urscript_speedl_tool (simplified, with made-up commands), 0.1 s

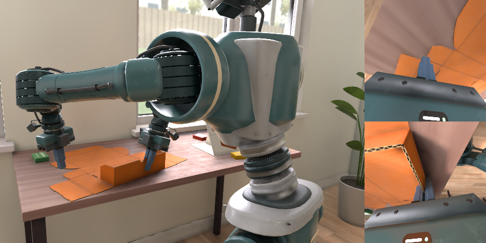R -115 375 974, -25 94 -23, 75 4 -65, 2. L -396 356 916, 9 99 11, 46 -14 88, 0. Base. Camera 410, 1 20 98, 100 -4 0

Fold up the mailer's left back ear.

right: speedl(in_tool([0.000, 0.000, 0.000, 0.00, 0.00, 0.00]), a=5)
right: rq_move(255)
left: speedl(in_tool([-0.001, -0.018, 0.007, 0.07, -0.04, 0.00]), a=5)
left: rq_move(253)
set_base([0.000, 0.000, 0.00])
